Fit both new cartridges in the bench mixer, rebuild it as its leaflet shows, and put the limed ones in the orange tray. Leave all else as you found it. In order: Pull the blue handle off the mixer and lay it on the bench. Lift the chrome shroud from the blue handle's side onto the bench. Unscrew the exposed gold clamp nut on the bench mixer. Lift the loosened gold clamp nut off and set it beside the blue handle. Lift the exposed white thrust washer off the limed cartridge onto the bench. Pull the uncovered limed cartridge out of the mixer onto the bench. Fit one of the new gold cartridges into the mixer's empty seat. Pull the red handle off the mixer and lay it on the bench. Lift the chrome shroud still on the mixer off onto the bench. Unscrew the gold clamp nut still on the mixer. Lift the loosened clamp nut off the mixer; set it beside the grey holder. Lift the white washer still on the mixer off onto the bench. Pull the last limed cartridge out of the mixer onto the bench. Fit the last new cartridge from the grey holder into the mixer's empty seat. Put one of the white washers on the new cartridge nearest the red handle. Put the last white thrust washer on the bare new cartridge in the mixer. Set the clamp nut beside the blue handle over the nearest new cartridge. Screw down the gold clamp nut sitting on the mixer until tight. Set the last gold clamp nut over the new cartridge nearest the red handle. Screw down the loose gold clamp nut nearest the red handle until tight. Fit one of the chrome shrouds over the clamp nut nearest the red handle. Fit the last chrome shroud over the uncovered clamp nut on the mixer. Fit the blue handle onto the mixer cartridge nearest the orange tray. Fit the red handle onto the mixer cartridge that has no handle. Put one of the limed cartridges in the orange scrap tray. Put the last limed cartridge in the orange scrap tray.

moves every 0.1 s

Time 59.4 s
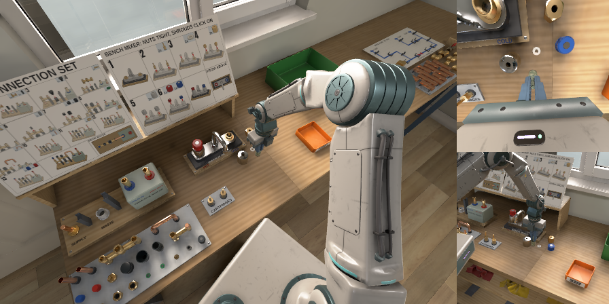C558 R530682365500600500584500555007e551557312 E541558

R506526496
R502514499
hold
R500501500
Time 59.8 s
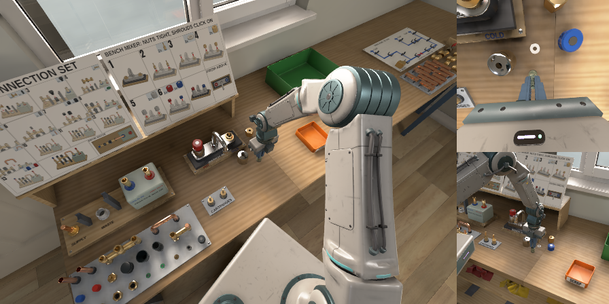C558 R532690365500600500584500555007e551561315 E541558

hold
hold
R500500500
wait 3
R500500500500500500519
hold
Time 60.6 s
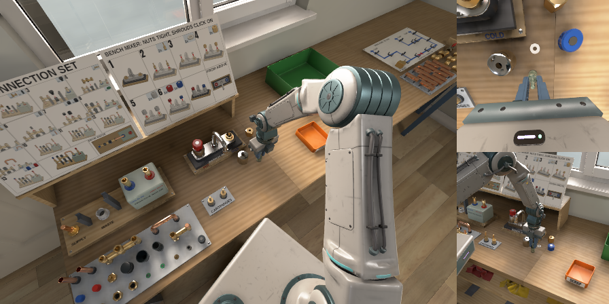C558 R532690364500600500584500555026e551561315 E541558

R499500500
hold
R500494500
R500479499
